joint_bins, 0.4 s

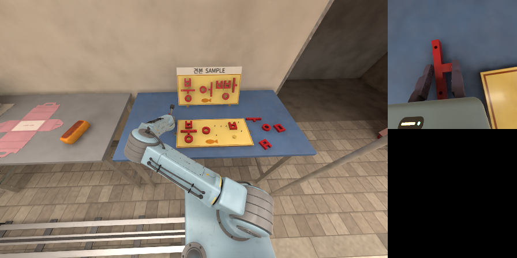R joints -64 75 -51 91 -28 -12 -83, 674 305 819, 78 -3 -63, -4 -100 1, 35. Torso joints 534. Camera 15 180 1515, 62 -3 -78, -6 -100 0

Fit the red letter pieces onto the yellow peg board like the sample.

128 128 128 128 128 128 128 0 128
